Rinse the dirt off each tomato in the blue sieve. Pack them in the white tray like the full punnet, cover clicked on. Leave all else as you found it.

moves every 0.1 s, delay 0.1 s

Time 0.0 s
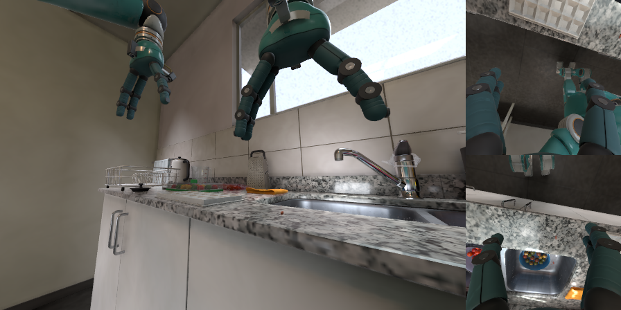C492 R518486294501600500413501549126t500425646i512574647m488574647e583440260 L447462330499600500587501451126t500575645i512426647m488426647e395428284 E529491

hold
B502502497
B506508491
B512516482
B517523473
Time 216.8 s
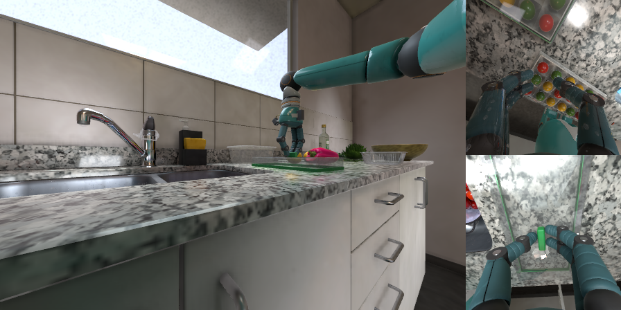C500 R547499382500600500585500552011t500481645i512510647m488510647e594451324 L361486228500600500544500590031t500524646i512477647m488477646e381451161 E466500

Ri500499499m500497500
Rt500506498i500496498m500497498
Rt500511496i500494497m500495497
Rt500515495i500491496m500492496
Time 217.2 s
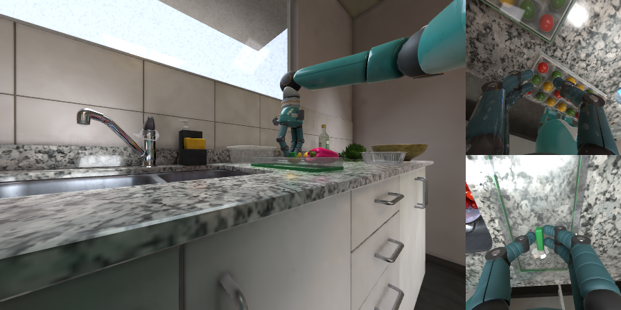C500 R547499382500600500585500552009t500481645i512507647m488507646e594451324 L361486228500600500544500590031t500524646i512477647m488477646e381451161 E466500

Rt500513495
Ri500490496
hold
hold
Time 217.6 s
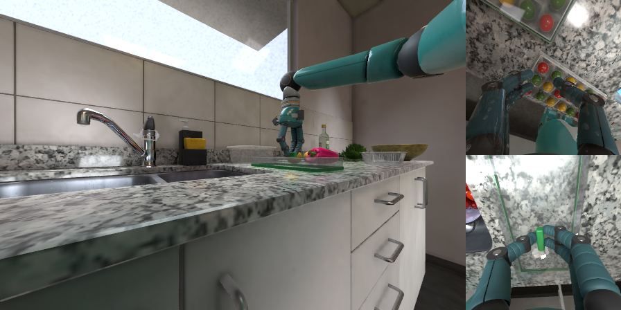C500 R547499382500600500585500552007t500483645i512507646m488507646e594451324 L361486228500600500544500590031t500524646i512477647m488477646e381451161 E466500

R500488500
R498476499
R490474489500494500500
R480479478500488500500
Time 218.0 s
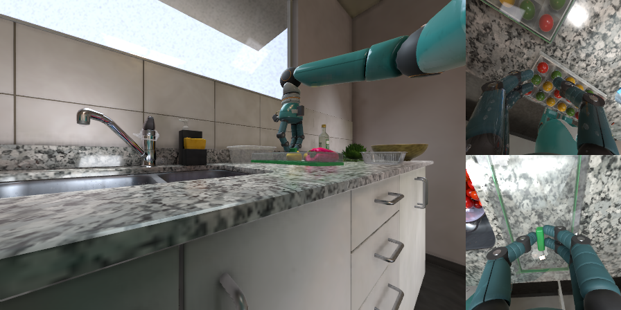C500 R547494382500600500586500552007t500483645i512507647m488507646e593450324 L361485228500600500544500590031t500524646i512477647m488477646e381451161 E466500

R471488469500485500500
R465496463500484500500
R462500460500484500500
R462500460500484500500
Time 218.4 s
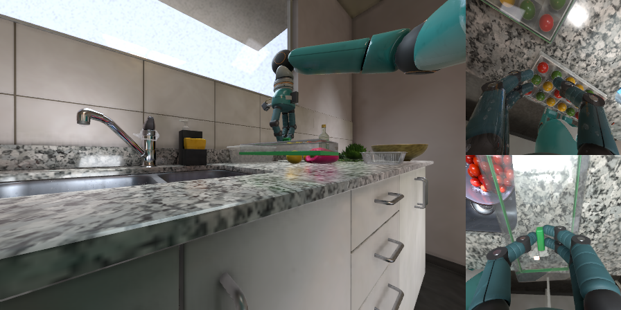C500 R536488370500600500573500568007t500483645i512507647m488507646e592449324 L361486228500600500544500590031t500524646i512477647m488477646e381451161 E466500

R462500460499484500500
R462500461499484500500e485493507
R463500461499484500500
R465499463499485500500
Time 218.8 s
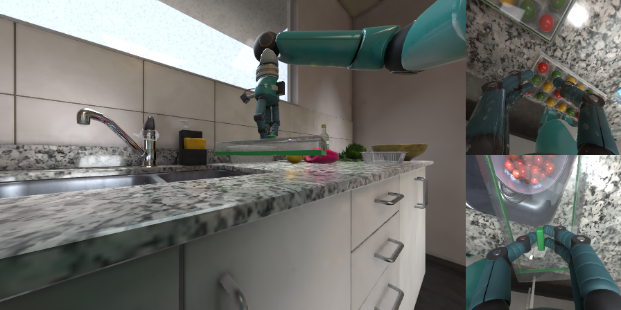C500 R517488350501600500552500585007t500483645i512507647m488507646e586446328 L361486228500600500544500590031t500524646i512477647m488477646e381451161 E466500

R472500471499488501500
R480500480500491501500
R490500489
hold
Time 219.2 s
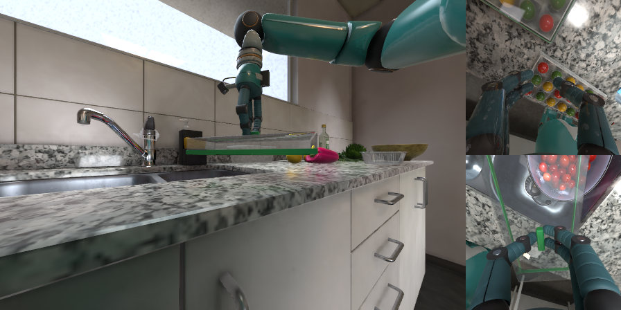C500 R507488340500600500538500592007t500483645i512507647m488507646e580445330 L361485228500600500544500590031t500524646i512477647m488477646e381451161 E466500

R500500500499500500500
hold
hold
hold
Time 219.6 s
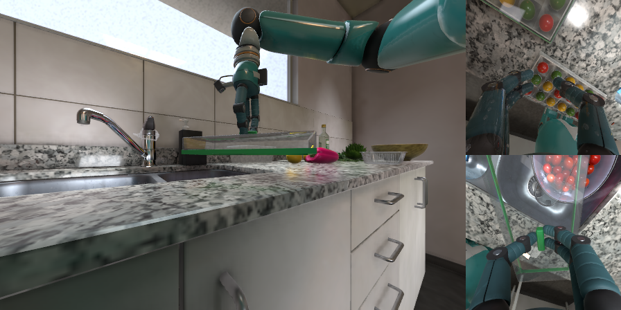C500 R506488339500600499537500593007t500483645i512507647m488507646e579445330 L361485228500600500544500590031t500524646i512477647m488477646e381451161 E466500

B500502500
B500506500
B500511500
B500515500
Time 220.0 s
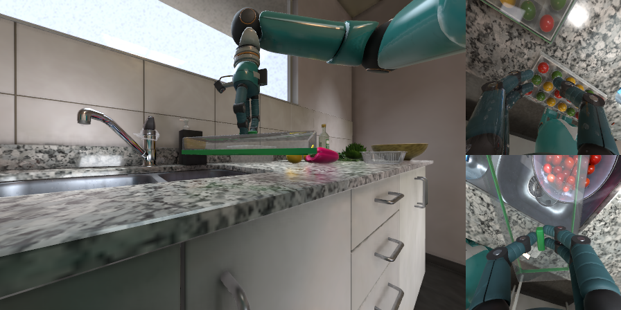C500 R506488338500600499537501593007t500483645i512507647m488507646e579445330 L360485228500600500544500590031t500524646i512477647m488477646e380451161 E466500

B500519500
B500523500
B500527500
B500530500
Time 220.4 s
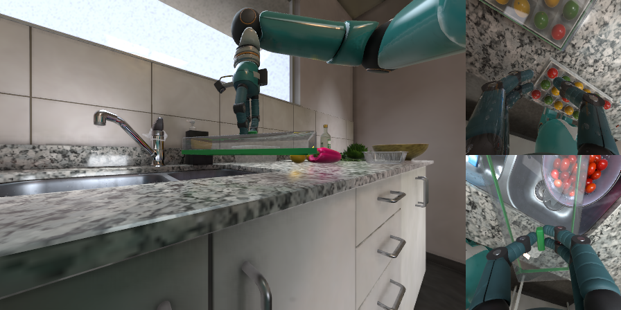C500 R504488338500600499538501593007t500483645i512507647m488507646e575445328 L358486228500600500544500590031t500524646i512477647m488477646e377451159 E466500

B500532500
B500534500
B500536500
B500537501
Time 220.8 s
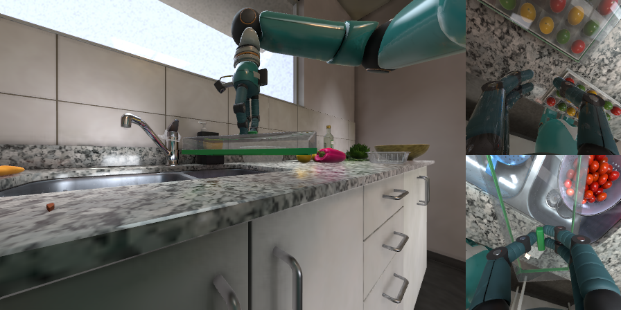C500 R504486334500600499537501593007t500483645i512507647m488507646e578444327 L360484223500600500544500590031t500524646i512477647m488477646e380449156 E466500

B500538501
B500538500
B500538500
B500537500
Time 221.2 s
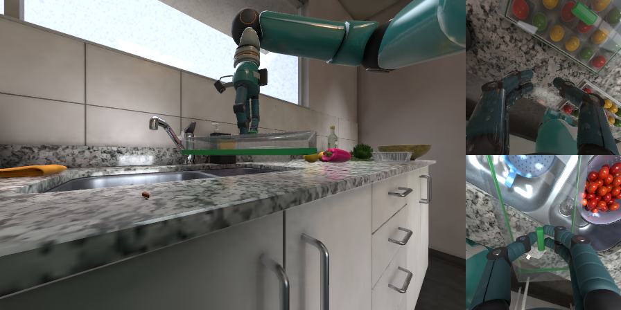C500 R507488336500600499538501592007t500483645i512507647m488507646e580445327 L360485227500600500545500589031t500524646i512477647m488477646e380451160 E466500

B500536500
B500535500
B500532500
B500529500
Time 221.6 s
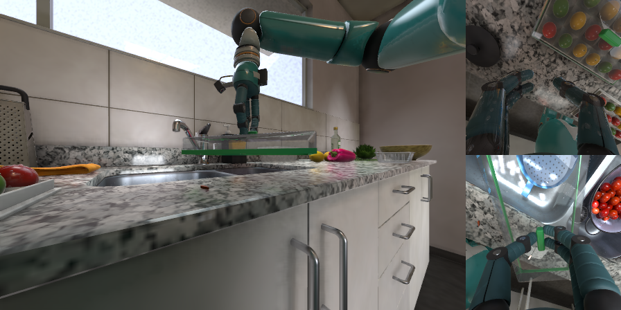C500 R504492337500600499538500593007t500483645i512507647m488507646e576449327 L358489227500600500545500589031t500524646i512477647m488477646e377455159 E466500

B500526500
B501522500
B501518500
B500514500
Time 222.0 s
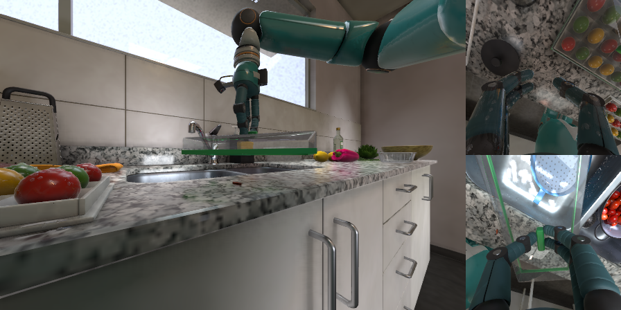C500 R505488338500600499538500593007t500483645i512507647m488507646e578445329 L359486228500600500545500589031t500524646i512477647m488477646e378451160 E466500

B500510500
B500506500
hold
hold
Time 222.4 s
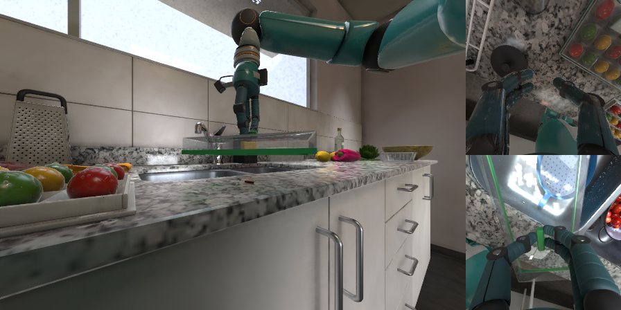C500 R510485339500600499538500593007t500483645i512507647m488507646e584443330 L365483229500600500544500590031t500524646i512477647m488477646e385448161 E466500

hold
hold
hold
R494495494500496500500
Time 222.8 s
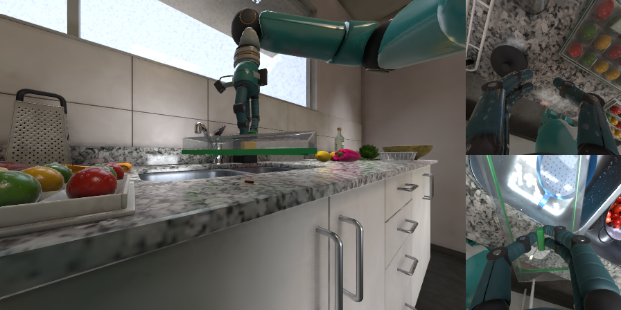C500 R510485339500600499538501593007t500483645i512507647m488507646e584443330 L365483229500600500544500590031t500524646i512477647m488477646e385448161 E466500

R488491487500492500500
R477493475500488500500
R468497466500485500500
R463499461500484500500
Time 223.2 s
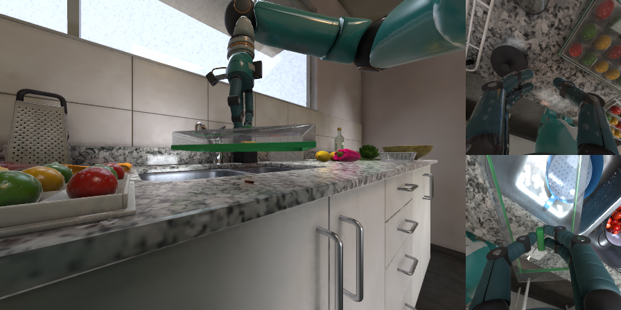C500 R505483333500600499527500596007t500483645i512507647m488507646e579441332 L365483229500600500544500590031t500524646i512477647m488477646e385448161 E466500

R462500460500484500500e459489506
R462500460500484500500
R462500459500483501500
R463499460500483501500
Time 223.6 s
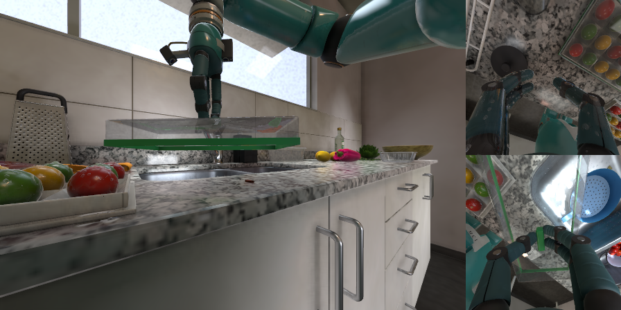C500 R489483316501600500504500600007t500483645i512507647m488507646e561437335 L365483229500600500544500590031t500524646i512477647m488477646e385448162 E466500

R463499460499484500500
R462500460499484500500
R462500461500484501500e450493488
R463500460500484501500e452492484
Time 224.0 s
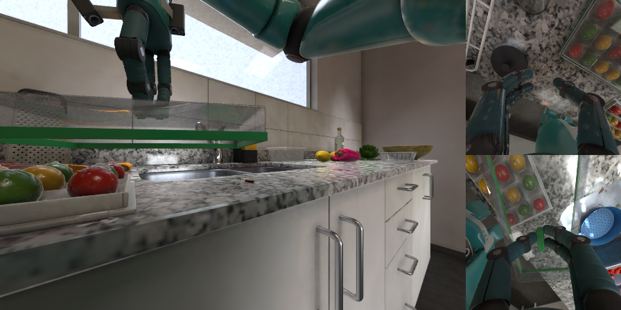C500 R471483296501600500476500597007t500483645i512507647m488507646e533433332 L365483229500600500544500590031t500524646i512477647m488477646e385448162 E466500

R464500461500484500500
R464500461500484500500
R466500464499485501500
R475504474499488501500
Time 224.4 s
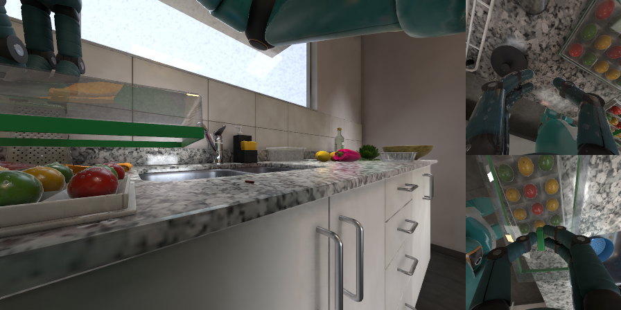C500 R456483279501600500454500589007t500483645i512507647m488507646e513432323 L365483229500600500544500590031t500524646i512477647m488477646e385448162 E466500

R485508485500491501500
R494507493
hold
hold
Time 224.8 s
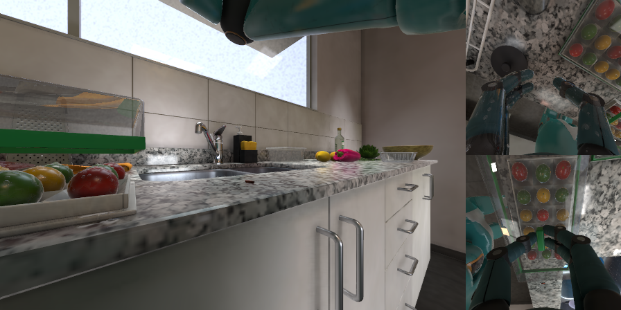C500 R450485273500600500444500583007t500483645i512507647m488507646e508434320 L365483229500600500544500590031t500524646i512477647m488477646e385448162 E466500

hold
hold
R496500503500501500500
R493500505500503500500
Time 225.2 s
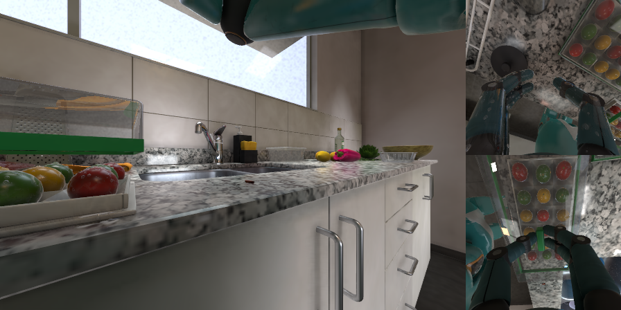C500 R450485273500600500445500583007t500483645i512507647m488507646e508434320 L365483229500600500544500590031t500524646i512477647m488477646e385448161 E466500

R494500503
R498500501
hold
hold
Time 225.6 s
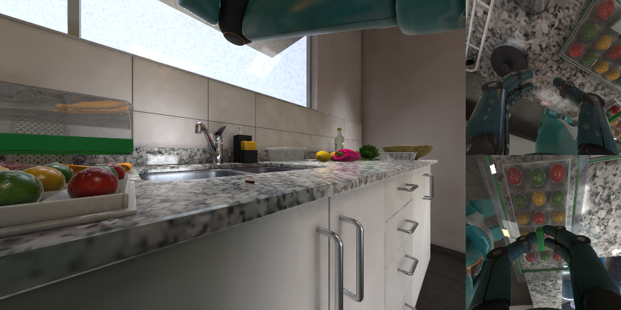C500 R448485274500600500447500585007t500483645i512507647m488507646e508434320 L365483229500600500544500590031t500524646i512477647m488477646e385448161 E466500

R500505499
R499511499
R499514499
R500513499
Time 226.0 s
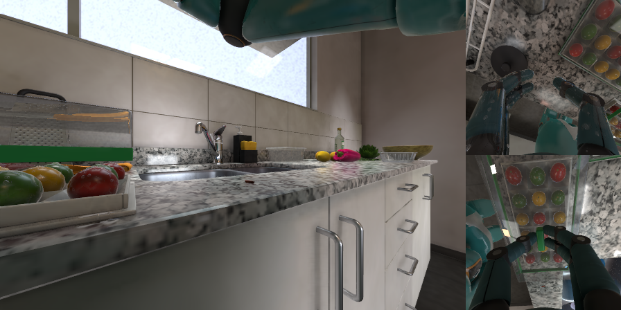C500 R448488274500600500447500585007t500483645i512507647m488507646e507435320 L365483229500600500544500590031t500524646i512477647m488477646e385448161 E466500

R500508500
Re500498499
R500500500
hold
